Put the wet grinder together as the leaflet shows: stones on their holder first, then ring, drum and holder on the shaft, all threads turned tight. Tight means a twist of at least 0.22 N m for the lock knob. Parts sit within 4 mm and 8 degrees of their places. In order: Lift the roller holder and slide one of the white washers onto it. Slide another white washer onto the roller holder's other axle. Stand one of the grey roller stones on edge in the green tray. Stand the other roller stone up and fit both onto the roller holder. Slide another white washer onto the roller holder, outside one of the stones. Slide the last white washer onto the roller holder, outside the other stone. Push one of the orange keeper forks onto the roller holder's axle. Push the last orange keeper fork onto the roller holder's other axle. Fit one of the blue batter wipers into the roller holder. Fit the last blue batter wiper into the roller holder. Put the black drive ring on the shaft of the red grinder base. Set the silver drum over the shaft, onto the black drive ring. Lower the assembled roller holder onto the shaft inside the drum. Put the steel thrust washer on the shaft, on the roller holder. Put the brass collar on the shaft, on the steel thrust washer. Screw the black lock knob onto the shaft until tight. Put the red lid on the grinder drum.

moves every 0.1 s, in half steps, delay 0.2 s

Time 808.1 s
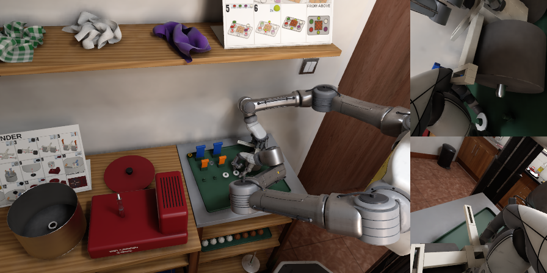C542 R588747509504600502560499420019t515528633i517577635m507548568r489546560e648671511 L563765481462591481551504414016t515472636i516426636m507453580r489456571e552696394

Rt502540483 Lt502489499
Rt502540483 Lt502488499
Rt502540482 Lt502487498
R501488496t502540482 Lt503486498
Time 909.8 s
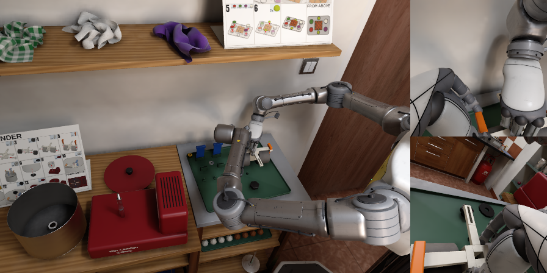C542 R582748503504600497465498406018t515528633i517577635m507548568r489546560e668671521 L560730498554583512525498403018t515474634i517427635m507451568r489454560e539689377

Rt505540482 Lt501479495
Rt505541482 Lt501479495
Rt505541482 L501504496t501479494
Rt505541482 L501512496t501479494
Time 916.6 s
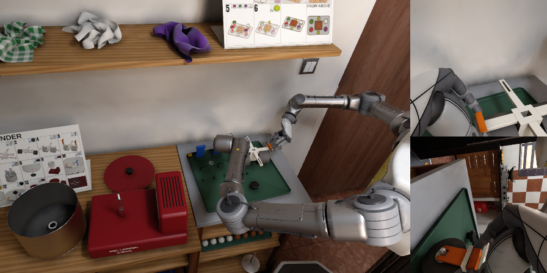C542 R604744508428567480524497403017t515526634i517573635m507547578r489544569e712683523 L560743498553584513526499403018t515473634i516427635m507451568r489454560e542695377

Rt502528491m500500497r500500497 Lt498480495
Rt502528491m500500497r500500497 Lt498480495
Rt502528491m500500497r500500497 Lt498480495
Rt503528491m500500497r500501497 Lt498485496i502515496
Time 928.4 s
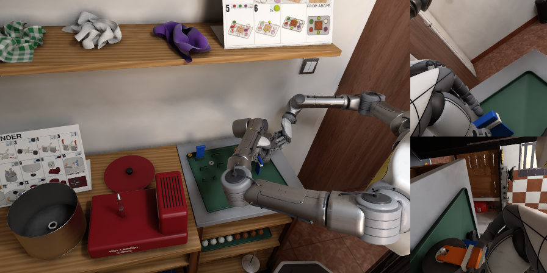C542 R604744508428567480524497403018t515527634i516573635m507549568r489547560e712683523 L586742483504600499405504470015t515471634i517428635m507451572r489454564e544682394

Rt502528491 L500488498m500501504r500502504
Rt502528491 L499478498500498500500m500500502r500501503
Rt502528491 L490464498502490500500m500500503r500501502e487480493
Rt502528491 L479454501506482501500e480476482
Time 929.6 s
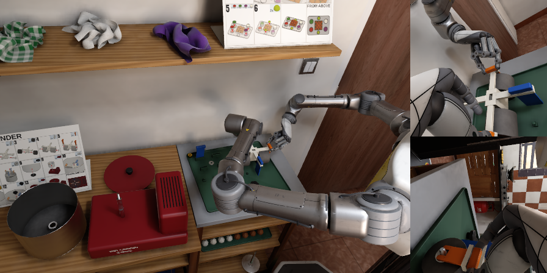C542 R604744508428567480524497403018t515527634i516573635m507549568r489547560e712682523 L558728491489599511439502421015t515471634i516427636m507454580r489457571e534675380

Rt501528491 L416506520507452514500
Rt501528491 L416510522506452516500
Rt501528491 L418512522504450516500
Rt501528491 L420516523504448517500
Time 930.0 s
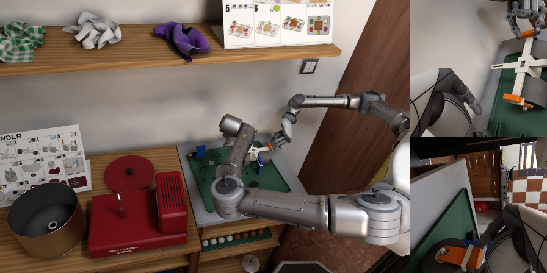C542 R604744508428567480524497403018t515527634i516573635m507549568r489547560e712682523 L539729496476597508471501404015t515471634i516427636m507454580r489457571e535678380

Rt501528491 L422522521502448517500
Rt501528491 L427526520499448518500
Rt501528491 L438530517499450518500
Rt501528491 L451532514498456516500
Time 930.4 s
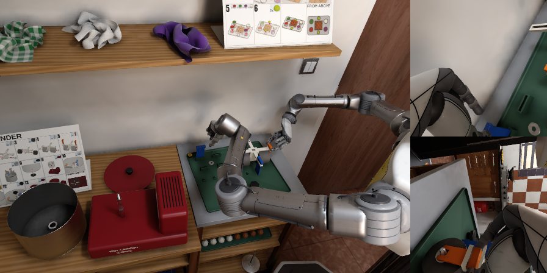C542 R604744508428567481524497403018t515527634i516573635m507549568r489547560e712682523 L524733500466594498504500400015t515471634i516427636m507454580r489457571e541683387

Rt501528491 L469528509499468512500
Rt501528491 L484518504500478508500
Rt501528491 L494510499
Rt501528491 L499502496499496504500
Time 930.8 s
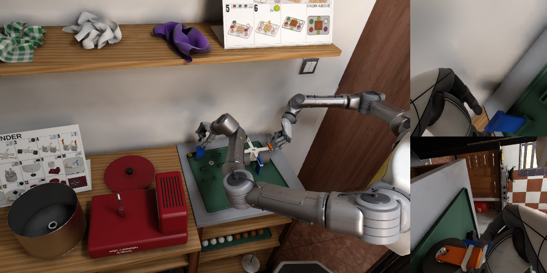C542 R604744508428567480524497403018t515527634i516573635m507549568r489547560e712682523 L516739503461591488529500404015t515471634i516427636m507454580r489457571e547687396

Rt501528491
Rt501528491
Rt501528491 L500500498i500502500
Rt500528491 L500504498t500497501i500506500
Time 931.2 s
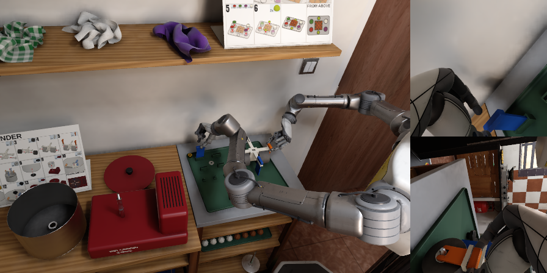C542 R604744508428567480524497403018t515527634i516573635m507549568r489547560e712682523 L516740503459590487531500405015t515471634i516427636m507454580r489457571e548688396

Rt500528491 L503508497
Rt500528491 L505516497t500496500i500506500
Rt500528491 L505522497t501494500i501506500
Rt500528491 L505520497i501506500
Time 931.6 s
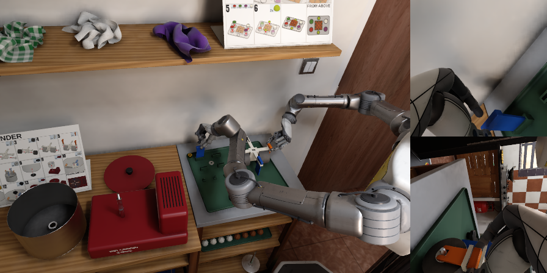C542 R604744508428567480524497403018t515527634i516573635m507549568r489547560e712682523 L517742503459590487530500405008t515468634i517433636m507453580r489457571e549689397

Rt500528491 L503512497502500500500t501495500i501506500
Rt500528491 Lt501495500i501506500
Rt500528491 L501500496t500498499i500502499
Rt500528491 Lt501493498i501507497m500500499r500500499
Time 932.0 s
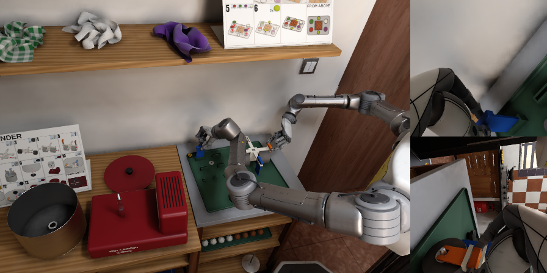C542 R604744508428567480524497403018t515527634i516573635m507549568r489547560e712682523 L517745503459590488531501405002t516464635i517438636m507453580r489457571e550691397

Rt500528491 Lt501488496i502512495m500500496r500500497
Rt500528491 Lt501485495i502514494
Rt500528491 Lt501486495i502514495m500500496r500500497
Rt500528491 Lt501486495m500500497r500500497
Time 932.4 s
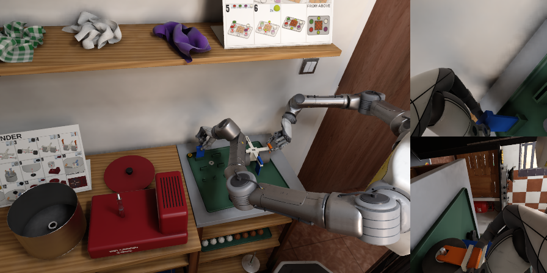C542 R604744508428567480524497403018t515527634i516573635m507549568r489547560e712682523 L517745503459590488531501405000t516463634i518439635m507453577r489457569e550691397

Rt500528491 Lt501486495m500500497r500500497
Rt500528491 Lt501486496m500500497r500500497
Rt500528491 Lt501486496m500500497r500499497
Rt500528491 Lt501486496m500500497r500499497
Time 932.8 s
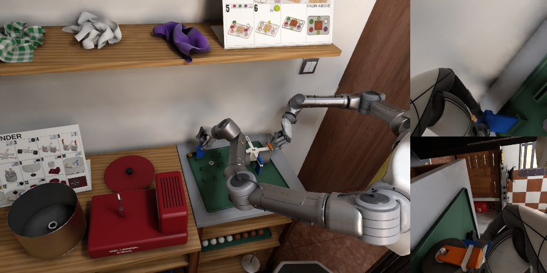C542 R604744508428567480524497403018t515527634i516573635m507549568r489547560e712682523 L517745503459590488530501405000t516462634i517439635m507453574r489456565e550691397

Rt500528491 Lt501486496m500500497r500499497
Rt499528491 L501490496t501486496m500500497r500499498
Rt499528491 L500478498t501486496m500499497r500499498
Rt499528491 L506462500500508500500t501486496r500499499e485476500
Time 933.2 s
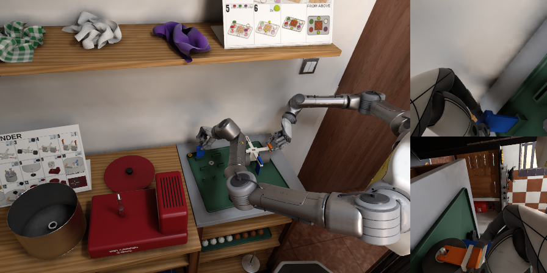C542 R604744508428567480524497403018t515527634i516573635m507549568r489547560e712682523 L517745503459590488530501405000t516462634i517439635m507453570r489455561e550691396

Rt499528491 L515450500500518498500t501486495r500499499
Rt499528491 L528448503500532498500t501486495
Rt499528491 L546450508500544498500t501486495
Rt499528491 L563456512500552498500t501487496
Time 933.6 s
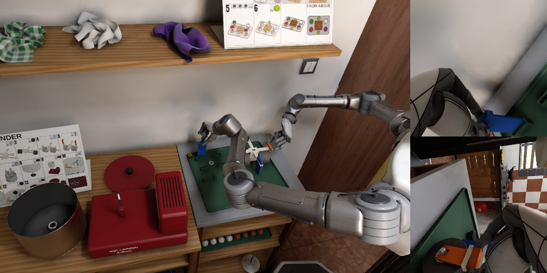C542 R604744508428567480524497403018t515527634i516573635m507549568r489547560e712682523 L520736504458591493518501402000t516462634i517439635m507452568r489454560e545686394

Rt499528491 L574462517499556498500t501487496
Rt499528491 L579466520499558498500t501487496
Rt499528491 L581468521500558498500t501486496
Rt499528491 L581470521500556498500t501486496
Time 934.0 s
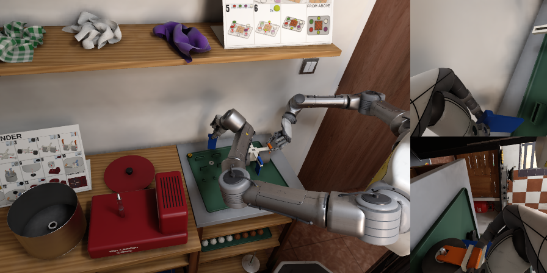C542 R604744508428567480524497403018t515527634i516573635m507549568r489547560e712682523 L537727509460591512473500404001t516462634i517439635m507452568r489454560e541679392

Rt499528491 L581472521499556498500t501486496
Rt499528491 L579474520499554498500t501486495e506452534
Rt499528491 L578478520500552498500t500486495e510456535
Rt499528491 L574482519501552496500t500486495e516466541
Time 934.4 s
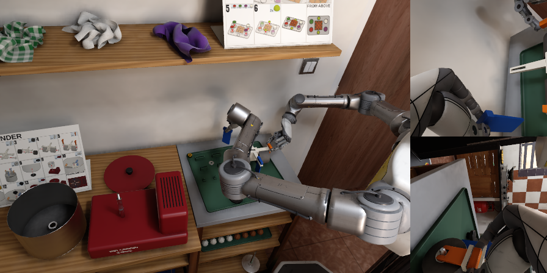C542 R604744508428567480524497403018t515527634i516573635m507549568r489547560e712682523 L554722515467591526437500422000t516462634i517439635m507452568r489454560e541671396

Rt499528491 L568486517499550498500t500487496e524478543
Rt499528491 L564488516499548498500t500486496
Rt498528491 L558494515499548498500t500486496
Rt498528491 L549500510499544498500t500486496
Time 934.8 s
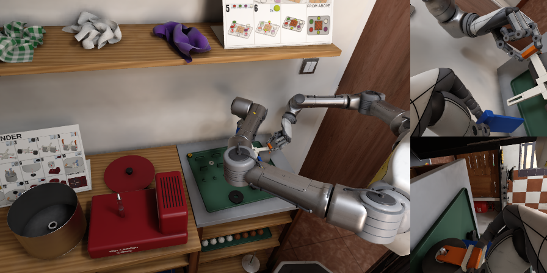C542 R604744508428567480524497403018t515527634i516573635m507549568r489547560e712682523 L569719520480591535414500450001t516462634i517439635m507452568r489454560e545665404

Rt498528491 L539506508499540498500t500486495
Rt498528491 L524508504498530500500t500486495
Rt498528491 L512506501500518500500t500486495
Rt498528491 L505502497500508500500t500486496
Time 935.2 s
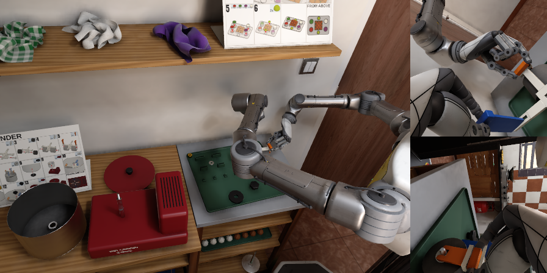C542 R604744508428567480524497403018t515527634i516573635m507549568r489547560e712682523 L576721522489592538404501472000t516462634i517439635m507452568r489454560e551667411

Rt498528491 L501500496t500486496
Rt498528491 Lt500486496
Rt498528491 Lt500486495
Rt498528491i505471490 Lt500486495
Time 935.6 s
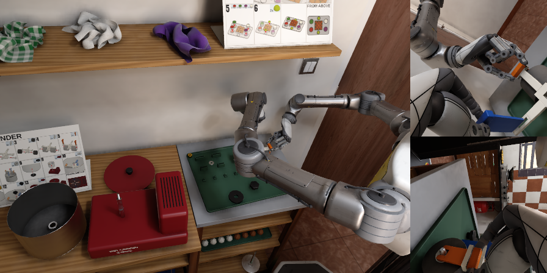C542 R604744508428567480524497403018t515527634i516573635m507549568r489547560e712682523 L577722522491592539403501476001t516462634i517439635m507452568r489454560e552667412

Rt498528491 Lt500486495
Rt498528491i504472490 L501498494t500486496
Rt498528491 L503502495t500486496
Rt498528491 L503506497501500502500t500486496
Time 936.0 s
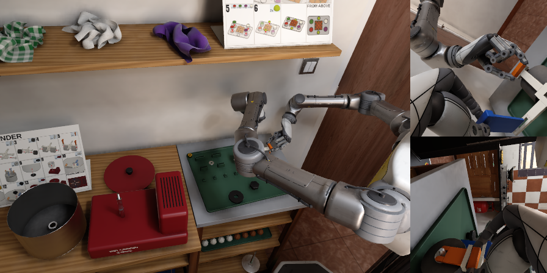C542 R604744508428567480524497403018t515527634i520573636m507549568r489547560e712682523 L577722522491592539403501476001t516462634i517439635m507452568r489454560e552667412

Rt498528491 L503508497t500486495
Rt499528491 L501510496t500486495
Rt499528491 L501508496t500486495
Rt499528491 L501506496t500486495
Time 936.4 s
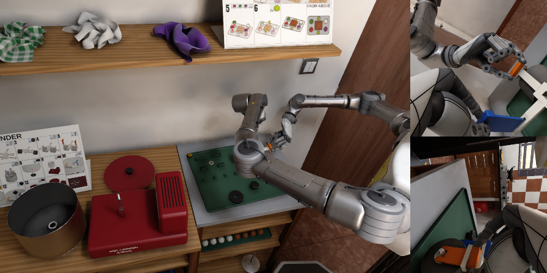C542 R604744508428567480523496403017t515527634i520573636m507549568r489547560e712682523 L577724522490591539403500476000t516462634i517439635m507452568r489454560e553668412

Rt499528491 Lt500486496
Rt499528491 Lt500487496
Rt500528491 Lt500487496
Rt500528491 Lt500486495
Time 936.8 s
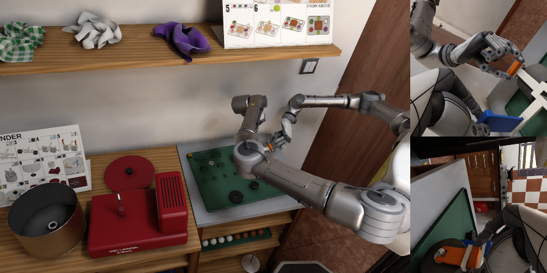C542 R604744508428567480523496403017t515527634i520573636m507549568r489547560e712682523 L577725522490591539403500476001t516462634i517439635m507452568r489454560e553669412

Rt500528491 Lt500486495
Rt500528491 L501500496t500486495
Rt500528491 L501506496t500486496
Rt501528491 L501518496t499486496
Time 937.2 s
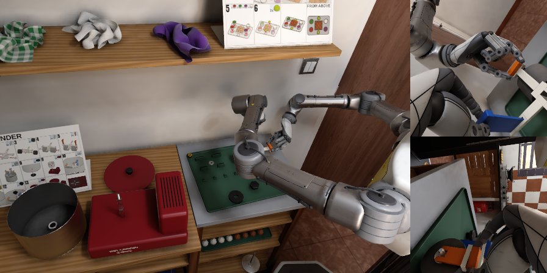C542 R604744508428567480523496403017t515527634i520573636m507549568r489547560e712682523 L577725522490591539403500476000t516462634i517439635m507452568r489454560e553669412

Rt501528491 L500532494504498499500t499486496
Rt501528491 L500544494506498500500t499486495e505528495
Rt501528491 L500552492506500500500t499486495e509532498
Rt502528491 L502552492504500499500t499486495e513532499
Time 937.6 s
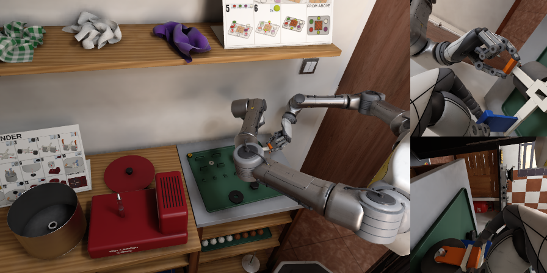C542 R604744508428567480523496403017t515527634i520573636m507549568r489547560e712682523 L577733521490591541403501475000t516462634i517439635m507452568r489454560e553673411

Rt502528491 L501544494504500501500t499486496
Rt502528491 L499532496t500490497i502510496
Rt502528491 L499520496t500497499i501503499
Rt502528491 L501510496t500501500i500499500
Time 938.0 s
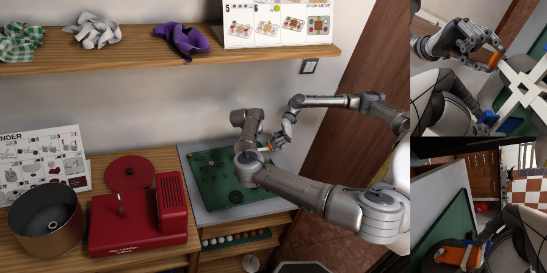C542 R604744508428567480523496403017t515527634i520573636m507549568r489547560e712682523 L577742521490590543403501475001t516462634i518439635m507452568r489454560e555679410

Rt503528491
Rt503528491 Lt500501500i500499500
Rt503528491 Li500499500
Rt503528491 Lt499503500i499497500
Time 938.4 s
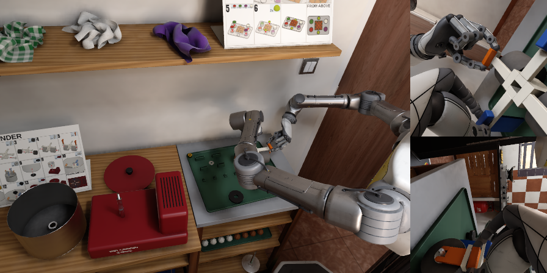C542 R604744508428567480524496403017t515527634i520573636m507549568r489547560e712682523 L577743521490590543403501475004t516464634i518437636m507452568r489454560e555680410

Rt504528491 Lt499506500i499492500m500501503r500501504
Rt504528491 Lt499508500i499491500m500500505r500501506
Rt504528491 Lt499505500m500503506r500501507
Lt500502500m500501507r500501506
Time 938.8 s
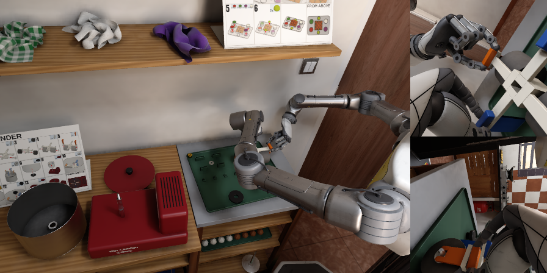C542 R604744508428567480523496403017t515527634i520573636m507549568r489547560e712682523 L577743521490590543403501475014t515471634i517429636m507452572r489455565e555680410

Lm500500506r500501505
Rt504524492i500475491 Lr500501503
Rt501510498i499490498 L501492494m500500502r500501502
Rt500499500i501500500 L501484494m500500502
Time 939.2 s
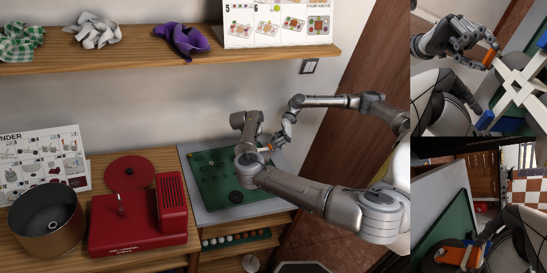C542 R604744508428567480523497403018t515527634i518573636m507549568r489547560e712682523 L577743521490590543403501475015t515472634i516427636m507453578r489456570e555680410

R499498496i502501500 L500476492
L500472492
Rt500499500i501500500 L500476492t500504500i500496500
R501496496t500498500i501501500 L501484494t499507500i500493500
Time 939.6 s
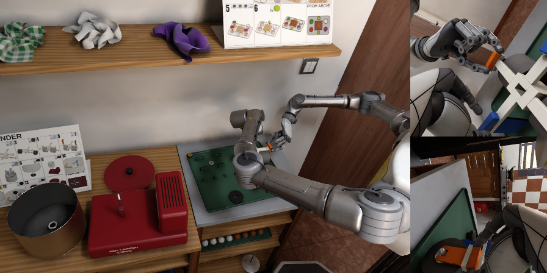C542 R604744508428567480524497403021t514525634i520575636m507549568r489547560e712682523 L577738520490590543403501475015t515472634i516427636m507453580r489457571e553678409

R507486498t499494500i500506500m500499503r500499502 L501488496t499510500i500490500
R515476500500500498500t499492500i498510500m500498507r500497506 L501490496t498511500i499489500
R519462499503500497500t499494500i497507500m500498508r500497507 L501490496t498511500i499489500
R517450496503500497500i497503500m500499508r500498507 L501488496t498511500i500489500
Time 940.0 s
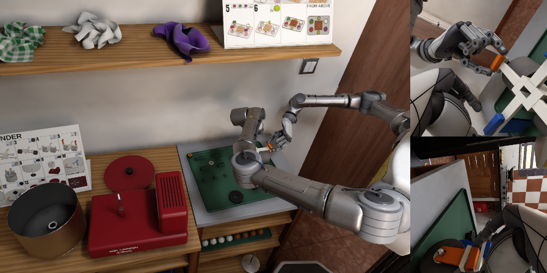C542 R606741508429568481523497403030t513519634i519583636m507547572r489545564e713680523 L577736520490590543403501475033t513483634i516415636m507453580r489457571e552677408

R511450499m500500506r500499505 L501488496t498511499i500489499
R504458501498498501500 L499488496t499509499i501491499
R500474502497498503500t500501500i499500499r500500502 L499488498i500495500
R500486500t500501500 L500488498
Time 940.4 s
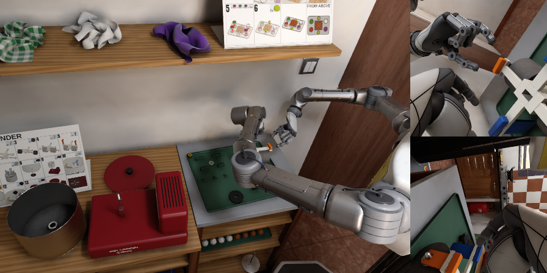C542 R608731509429568481524497403032t513517634i517584636m507547579r489543570e717675524 L577734520490590543403501475051t511495634i516402635m507453580r489457571e552676408

L500488498
L501488496
L501488496
L501490496
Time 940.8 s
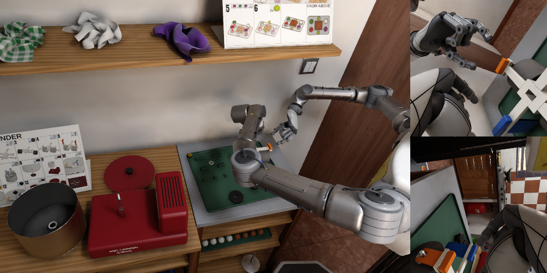C542 R608731509429567480524497403031t513518634i516584635m507547580r489543571e717674524 L577732520490590543403501475053t511497633i516401636m507453580r489457571e551675408

L501492496
L501494496
hold
L501496496
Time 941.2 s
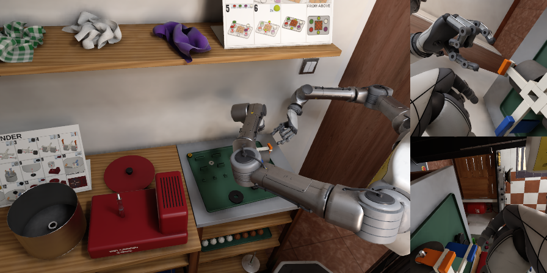C542 R608731509429567480524497403031t513518634i516584635m507547580r489543571e717674524 L577731520490590543403501475053t511497633i516401636m507453580r489457571e551674408

hold
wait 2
B501504500
B502513499
R497498495500500500500 B503525497
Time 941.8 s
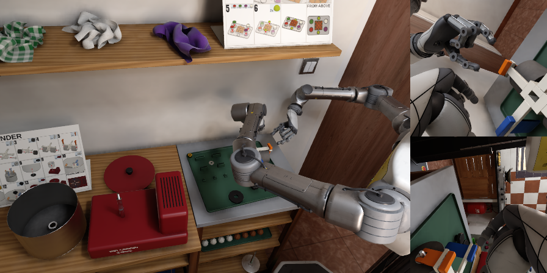C542 R608731509429567480524497403031t513518634i516584635m507547580r489543571e717674524 L577731520490590543403501475053t511497633i516401636m507453580r489457571e551674408

B504536496
B506546495
B507553495
B508559494
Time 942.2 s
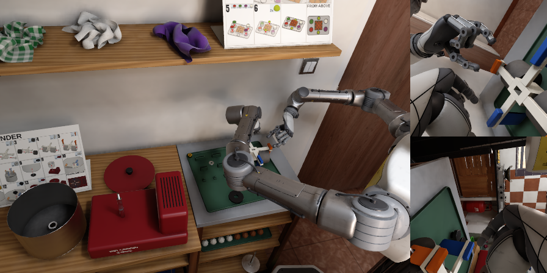C542 R596731498428567481523497403031t513518634i516584635m507547580r489543571e707675514 L565731510490590543403501476053t511497633i516401636m507453580r489457571e539674399

B509563493
B509566493
B509567493
B509565494
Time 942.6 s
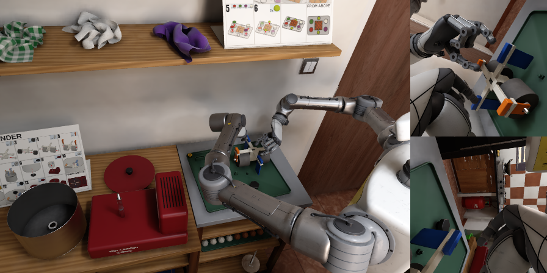C542 R577731483428567482521497402031t513518634i516584635m507547580r489543571e689675497 L547731495491590543402501478053t511497633i516401636m507453580r489457571e520674385

B508560494
B507554494
L506498501500500500500 B506547495
B505537496
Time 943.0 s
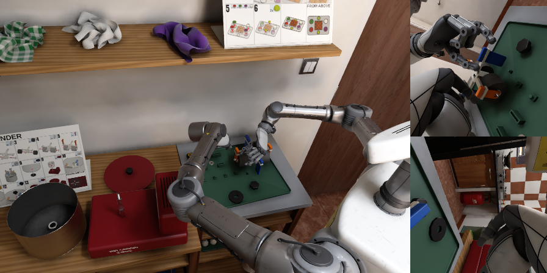C542 R561731469428567484519497402031t513518634i516584635m507547580r489543571e671675480 L531731482492590544402501480053t511497633i516401636m507453580r489457571e500674372

B504527498
B502516499
hold
hold
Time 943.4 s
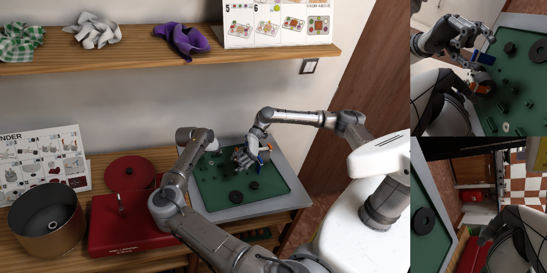C542 R552731462428567484518497402031t513518634i516584635m507547580r489543571e663675472 L522731475493590544402502481053t511497633i516401636m507453580r489457571e490674365

hold
L501498496
hold
hold
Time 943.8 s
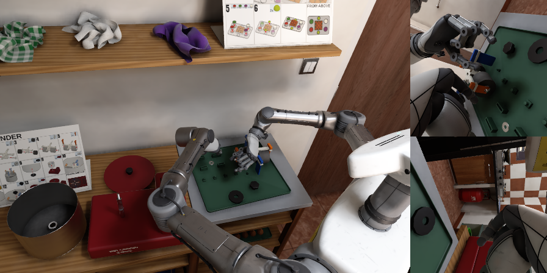C542 R553731463428567484518497402031t513518634i516584635m507547580r489543571e663675472 L523731476493590544402501481053t511497633i516401636m507453580r489457571e490674365

hold
hold
R507492504 L505496495498500500500
R514482510 L511496490494498499500
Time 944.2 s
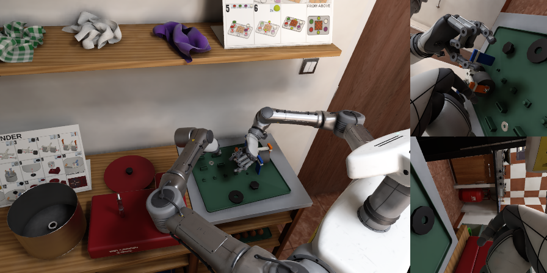C542 R553731463428567484518497402031t513518634i516584635m507547580r489543571e662675472 L523731475493590544402501481053t511497633i516401636m507453580r489457571e490674365

R527470523 L524500479488496497500
R540462537 L537508468484496498500
R547464543 L554524460480496497500
R543468540e516476500 L566538453479494495500
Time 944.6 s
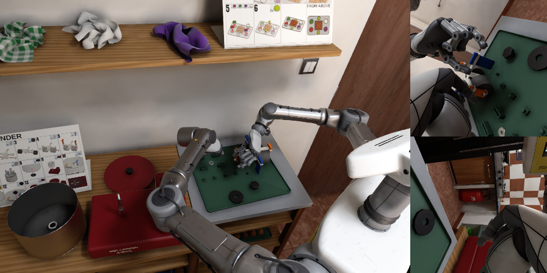C542 R559724469428567484518497402031t513518634i516584635m507547580r489543571e667671472 L529732471493594535402501478053t511497633i516401636m507453580r489457571e490674365

R530480526 L574552447477494494500
R512488511 L572556446477494494500e517522506
R503494503 L569562447477496494500
R500496498 L569564449477496494500
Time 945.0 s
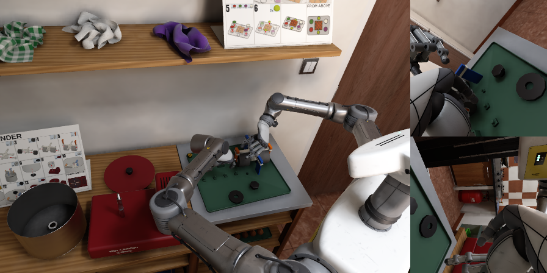C542 R565721475428567484518497402031t513518634i516584635m507547580r489543571e670667471 L542743461495598520403501474053t511497633i516401636m507453580r489457571e492678365

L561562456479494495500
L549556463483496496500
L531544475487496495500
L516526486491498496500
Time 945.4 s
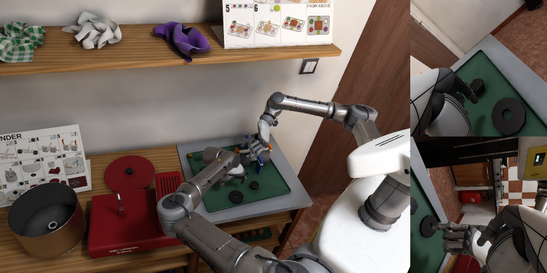C542 R565721475428567484518497402031t513518634i516584635m507547580r489543571e670667471 L555756451499600504404500471053t511497633i516401636m507453580r489457571e497685366

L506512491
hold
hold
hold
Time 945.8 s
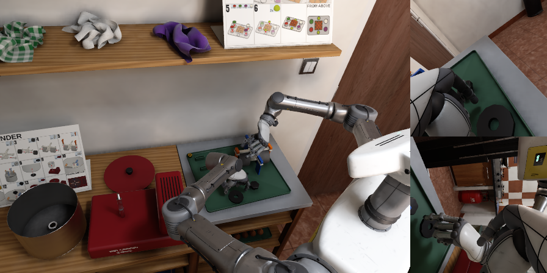C542 R565721475428567484518497402031t513518634i516584635m507547580r489543571e670667471 L558761449500600500405500470053t511497633i516401636m507453580r489457571e499688367

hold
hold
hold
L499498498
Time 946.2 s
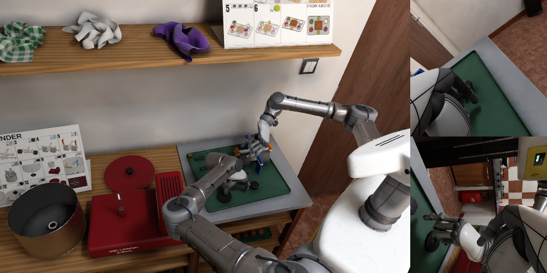C542 R565721475428567484518497402031t513518634i516584635m507547580r489543571e670667471 L558760449500600500405500470053t511497633i516401636m507453580r489457571e499688367

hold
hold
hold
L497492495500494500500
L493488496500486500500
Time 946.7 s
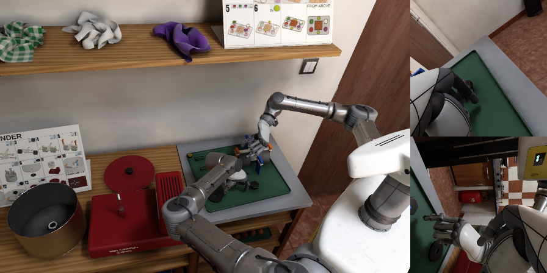C542 R565721475428567484518497402031t513518634i516584635m507547580r489543571e670667471 L557760449500600500405500470053t511497633i516401636m507453580r489457571e499688367

L483482496500474500500e475488485
L473476491500466500500
L466474489502460500500
L461478490502456500500
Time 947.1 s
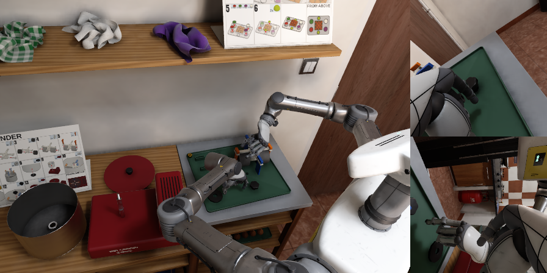C542 R565721475428567484518497402031t513518634i516584635m507547580r489543571e670667471 L554757449500600500411500454053t511497633i516401636m507453580r489457571e493685363

L461482492500454500500
L459488492500454500500
L459496492500452500500
L456502493500452500500
